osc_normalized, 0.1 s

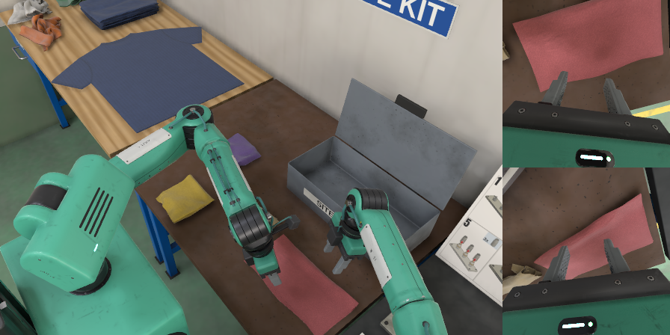R 560 -146 83, -23 11 -97, -44 -90 0, 54. L 422 -73 85, 24 -11 -96, -44 -90 -1, 57. Base. Camera 49 -481 1012, 43 55 -71, 78 -63 -2

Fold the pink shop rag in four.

[-0.021, 0.031, -0.020, 0.008, 0.013, 0.095, 0.01, 0.001, -0.029, -0.020, -0.009, -0.007, 0.096, -0.03, 0.000, 0.000, 0.000]
